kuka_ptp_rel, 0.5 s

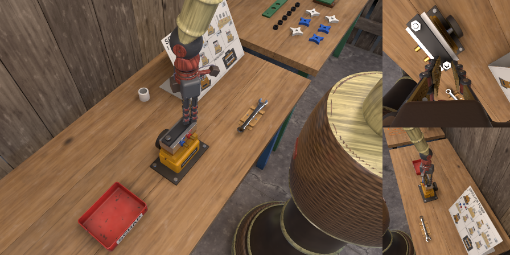R joints 6 30 35 96 0 19 -42, 539 -52 199, 0 0 -100, 59 -81 0, 25. Torso joints 452. Camera 354 503 902, 18 -58 -80, -96 -29 0

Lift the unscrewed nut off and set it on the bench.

PTP_REL {A1 -0.04, A2 -0.31, A3 0.46, A4 -0.20, A5 -0.50, A6 0.10, A7 60.24}
